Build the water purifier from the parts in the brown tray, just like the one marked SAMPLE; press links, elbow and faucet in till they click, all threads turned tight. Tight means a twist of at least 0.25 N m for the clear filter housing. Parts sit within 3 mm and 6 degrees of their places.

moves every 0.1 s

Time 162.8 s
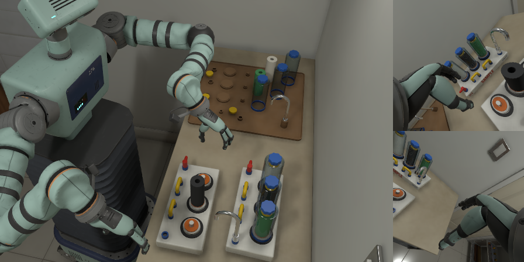C548 R459694346500600500592500462081t513490603i518589604m503590605e381697348 L513715435500600497405501532056t512495604i518426606m503426605e502680518

L522500549501488501500
L523500549501488500500
L522499548501488500500
L522499548501488500500
L522499548501488500500e496501535
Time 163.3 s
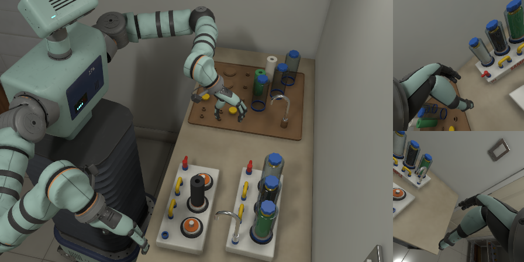C548 R459694346500600500592500462081t513490603i518589604m503590605e381697348 L525715461500600498401500510056t512495604i518426606m503426605e502677540

L522499548501488500500
L522499549500488500500
L522498548500488500500
L522499548501488500500
L522499548501489500500
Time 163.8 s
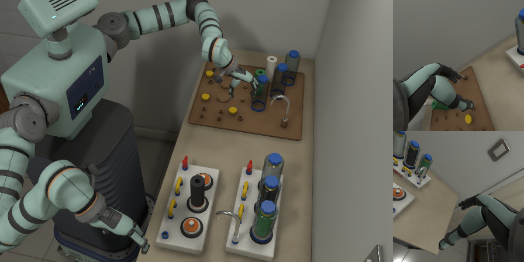C548 R459694346500600500592500462081t513490603i518589604m503590605e381697348 L538715488500600498401500487056t512495604i518426606m503426605e498676559

L522498547501489500500
L522499547501488500500
L521499547500488500500
L521499548500488500500
L521498548501488500500
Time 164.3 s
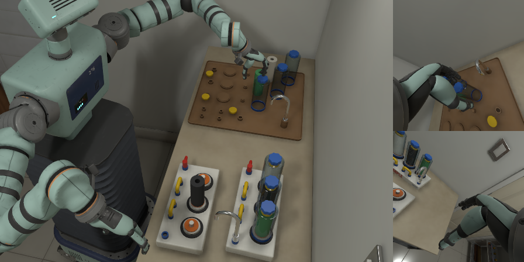C548 R459694346500600500592500462081t513490603i518589604m503590605e381697348 L551715514500600498406499466056t512495604i518426606m503426605e491675572

L521498547501488500500
L522499546501488499500
L522499547501489499500
L521498547500489500500
L521499547500488500500
